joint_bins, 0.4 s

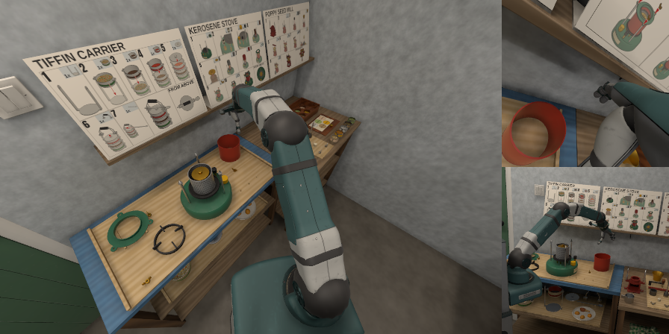R joints -9 44 64 34 0, 774 125 241, 0 0 -100, 99 15 0, 96, tips 16 -35 108, 21 128 109, 4 128 110. Torso joints 624. Base. Camera 17 161 773, 65 -10 -75, -15 -99 0

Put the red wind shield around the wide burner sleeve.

127 133 130 119 116 255 128 130 130 128 125 130 128 126 130 128 128 128 128
